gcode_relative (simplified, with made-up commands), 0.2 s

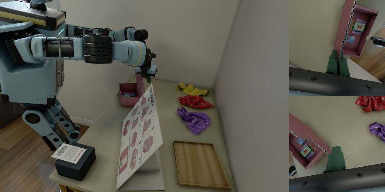R 586 -142 221, 33 34 -88, 79 -61 6, 0. L 571 50 240, 0 -2 -100, -100 4 0, 2. Base. Camera 305 -1015 652, 25 82 -51, 97 -25 7

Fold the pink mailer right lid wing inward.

T1 G91 G1 X-4.2 Y5.6 Z-21.0 A0.0 B0.0 C0.0 S0.4
T2 G91 G1 X0.0 Y0.0 Z0.0 A0.0 B0.0 C0.0 S0.0
